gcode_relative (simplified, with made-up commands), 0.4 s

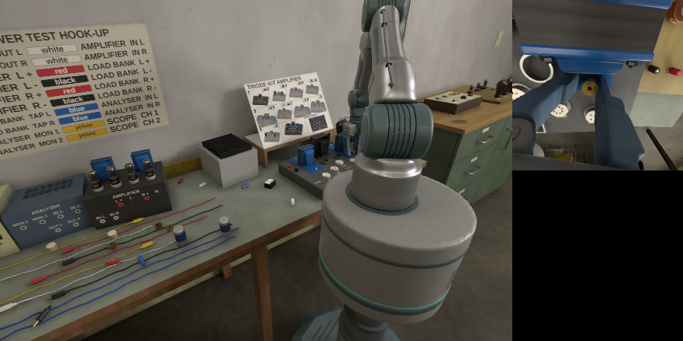R 298 -488 54, -3 -7 -100, -47 -88 8, 32. Base. Camera -122 610 589, 61 -62 -49, -74 -67 -7

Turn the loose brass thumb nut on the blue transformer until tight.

G91 G1 X7.5 Y-2.8 Z-0.5 A0.2 B0.0 C36.6 S31.7
